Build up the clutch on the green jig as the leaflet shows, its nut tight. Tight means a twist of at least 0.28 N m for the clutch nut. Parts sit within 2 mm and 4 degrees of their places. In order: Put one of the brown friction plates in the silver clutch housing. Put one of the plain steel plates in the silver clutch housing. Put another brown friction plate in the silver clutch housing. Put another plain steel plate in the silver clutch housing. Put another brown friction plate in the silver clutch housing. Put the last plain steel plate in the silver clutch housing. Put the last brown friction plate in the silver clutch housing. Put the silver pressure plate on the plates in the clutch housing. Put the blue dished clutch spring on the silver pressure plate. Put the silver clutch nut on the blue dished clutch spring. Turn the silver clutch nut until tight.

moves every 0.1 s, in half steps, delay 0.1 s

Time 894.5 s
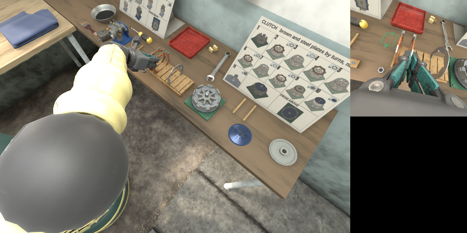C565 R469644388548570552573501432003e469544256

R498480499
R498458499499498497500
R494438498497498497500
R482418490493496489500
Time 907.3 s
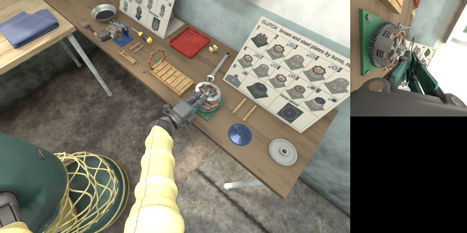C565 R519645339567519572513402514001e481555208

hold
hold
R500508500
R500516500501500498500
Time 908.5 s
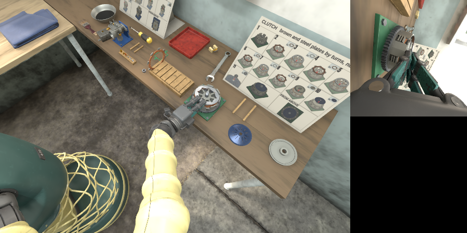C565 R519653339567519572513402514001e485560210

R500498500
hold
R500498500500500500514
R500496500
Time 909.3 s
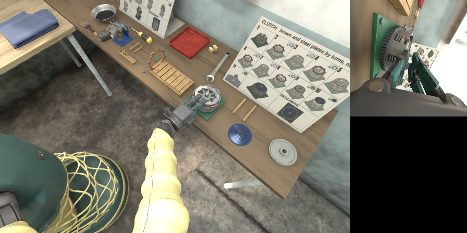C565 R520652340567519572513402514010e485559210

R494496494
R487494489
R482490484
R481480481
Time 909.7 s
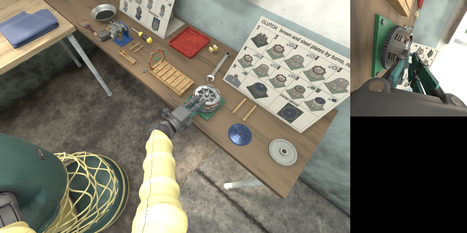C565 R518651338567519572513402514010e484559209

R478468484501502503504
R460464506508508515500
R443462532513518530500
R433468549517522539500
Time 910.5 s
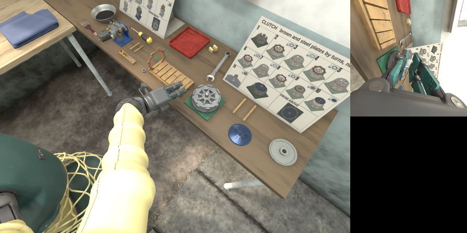C565 R496639349571535561552415488014e477548218

R437492563520524542500
R437498563521524545500
R438498566521524545500
R440498567520524542500
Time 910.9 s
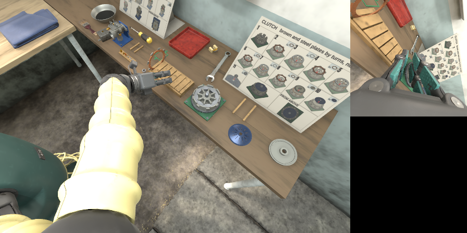C565 R482638362568549554572440465014e476547232

R440498567520522542500
R439498564522522543500
R441500563522522543500
R447500558518520540500
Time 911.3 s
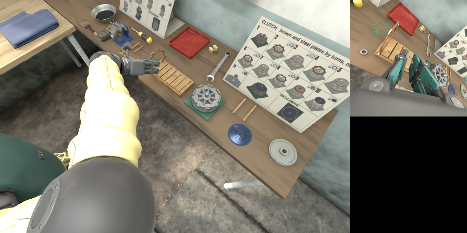C565 R469638377559562552578472444014e476550245

R453498552516518535500
R464498539513514525500
R474498527509508518500
R484500516505504510500
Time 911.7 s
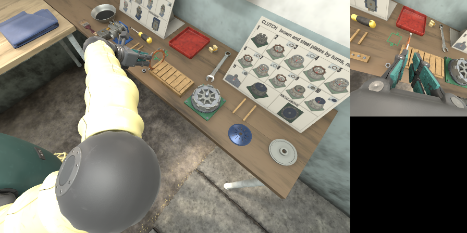C565 R460638387550569551574496433014e477554254

R494500506503502505500
hold
hold
hold
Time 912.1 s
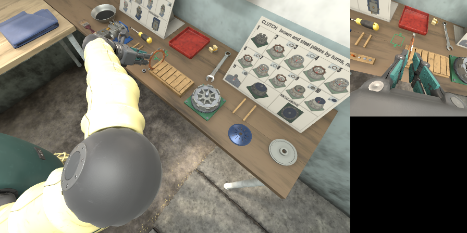C565 R458638388548570552573500431014e477555256

hold
hold
hold
hold
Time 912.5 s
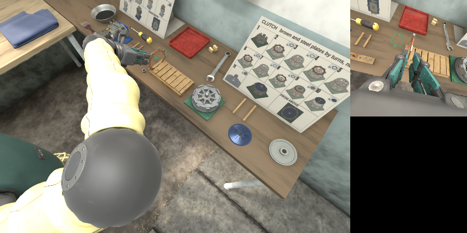C565 R458638388548570552573500432014e477555256

R503504505
R508508509
R514516515
R517522518
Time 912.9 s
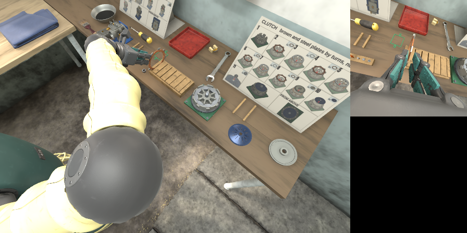C565 R460639390549570552573500432014e477555257

R516524516
R513520513
R508510509
R503504505
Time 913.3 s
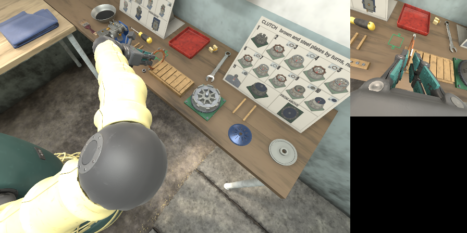C565 R463644393549570552573500431014e478559260

R499502502
R500500500503500499486
R500500500
R498500499500500500500
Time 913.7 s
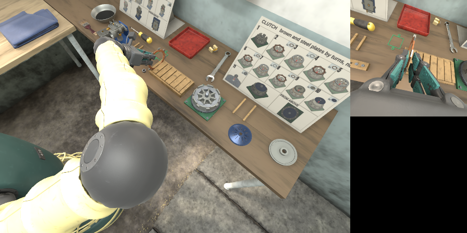C565 R463644393549570553573501432004e479559260

hold
hold
hold
R500492500
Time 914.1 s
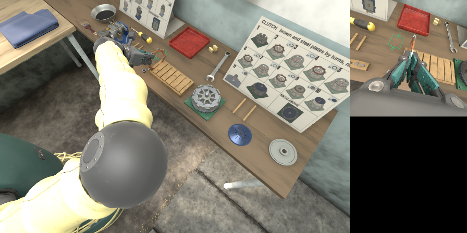C565 R463644393549570552573500432003e479559260

R500482500
R498460499
R495440496497498495500
R487422483489494484500
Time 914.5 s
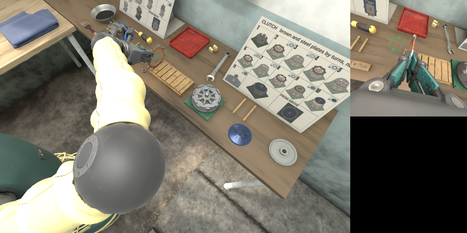C565 R463638393549570552573500432003e478557259

R482418467480492472500
R499434451472488463500
R528458442470486458500
R559486437470486458500
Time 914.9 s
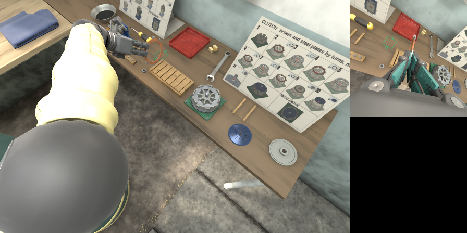C565 R462623385560565546575473440003e469544254

R576508437471488461500
R584518437471488461500
R588518437473488461500
R587518436473488461500
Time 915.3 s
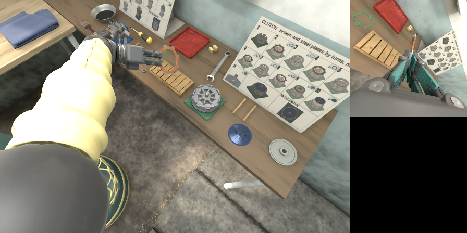C565 R478624371574555540568440457003e467539246

R587518436473486461500
R586518438472486463500
R586518438472488463500
R581524440473488461500
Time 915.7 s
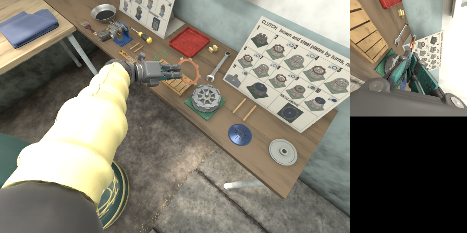C565 R498628358583541538551417478003e467538238

R573534444475488462500
R557548454475490467500
R541558465478490470500
R524556478483492475500
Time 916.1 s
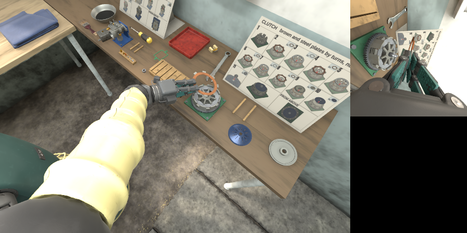C565 R512636346588525540528404499003e469540235

R513544487489494484500
R507528492492498491500
R501512496496500494500
R500504500499500497500
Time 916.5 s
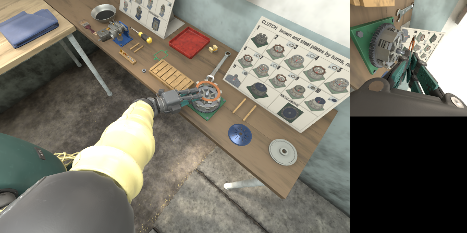C565 R515645344589518541517402507003e472544241

hold
R500500500
hold
hold
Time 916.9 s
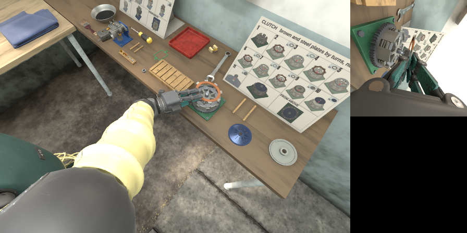C565 R515645344589518541516402508003e472544242

hold
hold
hold
hold
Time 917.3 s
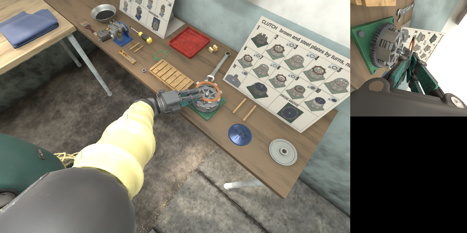C565 R515645344589518541516402508003e472544242

R500506500
R500516500
R500522500500498500500
R500524500
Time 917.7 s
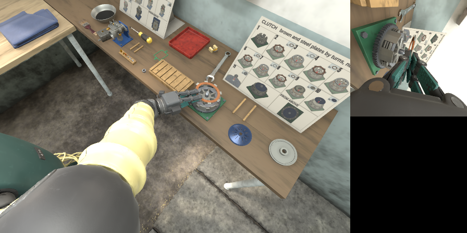C565 R515648344589518541516402508003e473545243

R498522499
R498520499
R500512500
hold
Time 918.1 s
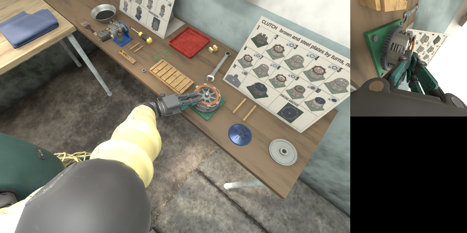C565 R515652344589518542516402508003e475548245

R498500499
R498500499
hold
hold
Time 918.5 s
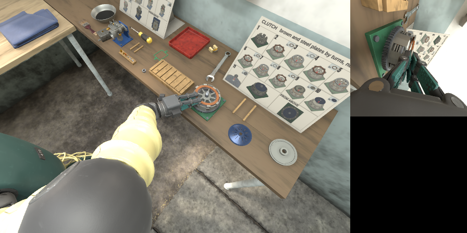C565 R515653344589518542516402508003e475549245

R499496502500500500514
R499494502500500500504
hold
R500500500
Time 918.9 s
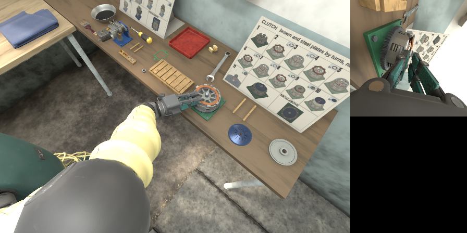C565 R515652344589518542516402508010e475548245

R496498499
R491494497
R485492493
R480488489
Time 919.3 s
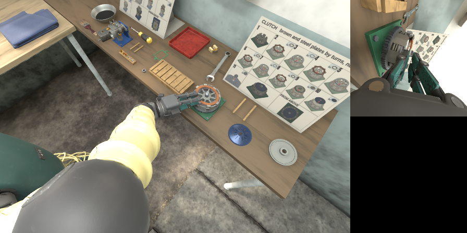C565 R514651343589518542516402508010e475548244

R475478487
R480468485501502503540
R515462467511508510540
R552464450521512520540
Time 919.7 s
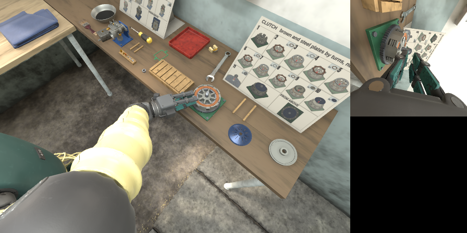C565 R510646340589519541518402506024e472544241

R578468437524514523500
R582470437526516523500
R581470439525516525500
R580472436525516525500
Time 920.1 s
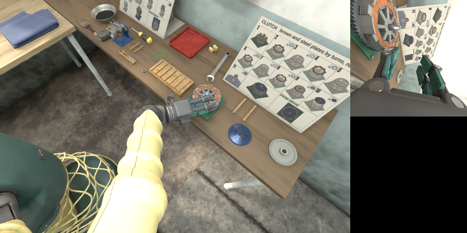C565 R527639327590527535534407485054e476546216

R582474437527516526500
R583476439527518526500
R586482444529518527500
R588488449530518529500
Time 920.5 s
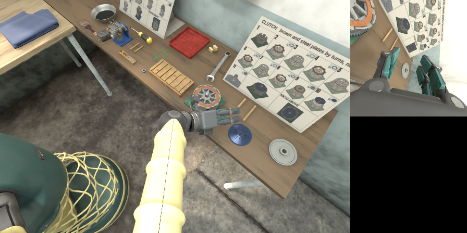C565 R545634313587538531548421462055e477553193

R594496453532520530500
R596504458532522530500
R598512465534522532500
R599516468535520533500
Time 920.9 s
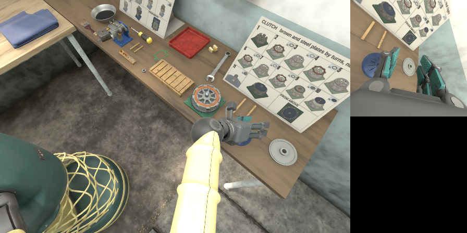C565 R566634303581551529556446437055e480563181

R599520469535522533500
R596522471535522533500
R595522473534520532500
R592524471530520529500
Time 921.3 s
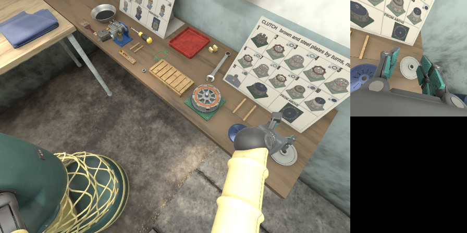C565 R588639296571563532553481418054e484571179

R575534478523514520500
R553542486513508511500
R530538491
R514532496
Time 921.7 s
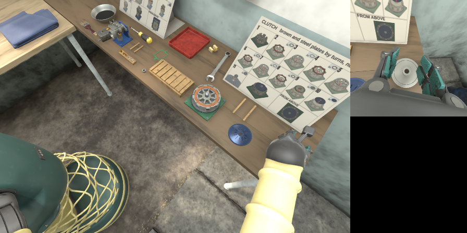C565 R603646291565567535547500412055e489578183

R504520499
R499508502
R497502501
hold
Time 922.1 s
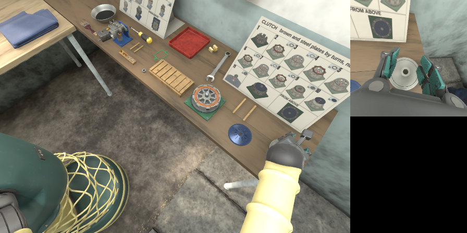C565 R605650291566567535547500412055e490580184

hold
hold
hold
hold
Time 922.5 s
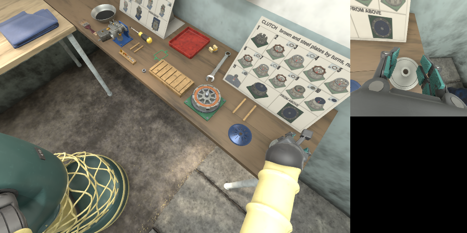C565 R605651291566567535547500412054e490580184

hold
R501508498
R502522494
R503538492
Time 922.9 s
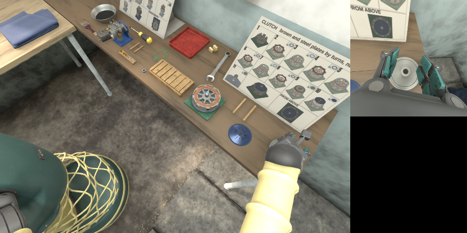C565 R605652291566567535547500412055e490581184

R502544494
R501538498
R498524499
R497512501
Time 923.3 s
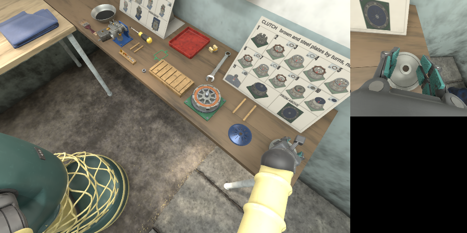C565 R605661290566567535547500412055e491584184

R497504501
R499502502
hold
R500498500500500500460
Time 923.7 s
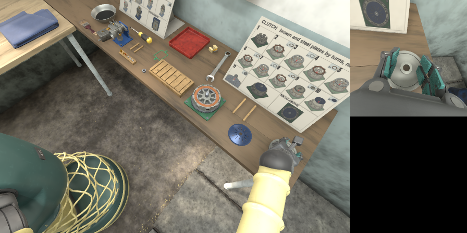C565 R605662290566567535547500412055e492584185

R498498499500500500460
R497498501500500500460
R497498501500500500460
hold
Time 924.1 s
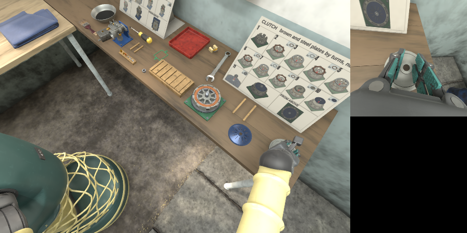C565 R605662290566567535547500412030e492584185

hold
hold
hold
R500492500
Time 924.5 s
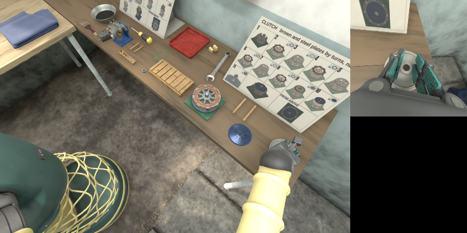C565 R605662290566567535547500412030e492584185

R497482501
R486462510
R474446521
R457438534
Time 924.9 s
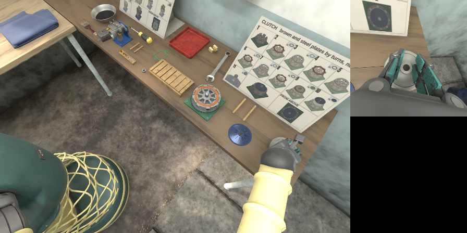C565 R604657291566567535547500412030e491583184

R443438544
R437440549
R437442551
R434448554
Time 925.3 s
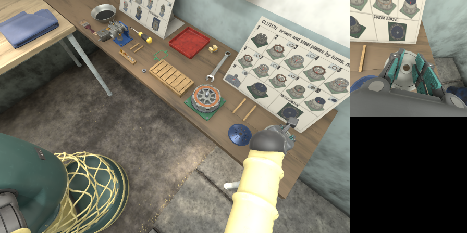C565 R592644300566567535547500412030e488576184

R429456556
R425466560
R420476562
R419486566
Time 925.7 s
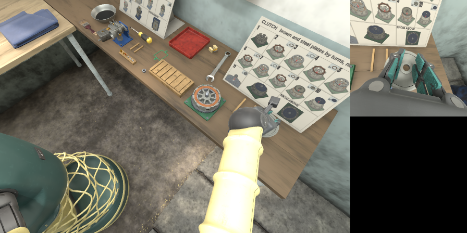C565 R576636313566567535547500412030e485568188

R417494565
R417498565
R417500567
R417500565
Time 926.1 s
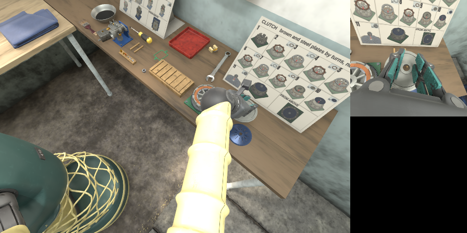C565 R558635327566567535547500412030e484561197

R415500565
R415500565
R417502565
R425506560
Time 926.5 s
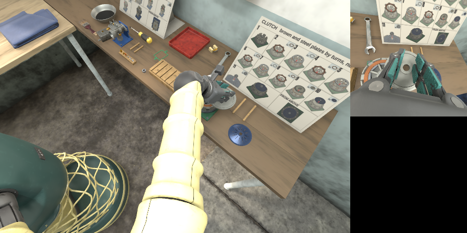C565 R540635341566567535547500412030e482555209

R435512550
R460514531
R483516513
R497512501499500502500
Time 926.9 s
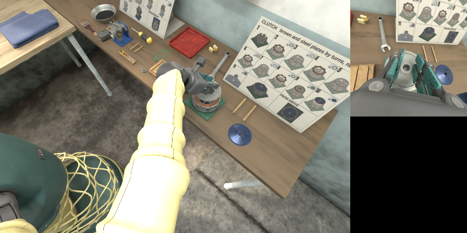C565 R529637350566567535547500412030e480551220

hold
hold
R497498501
hold
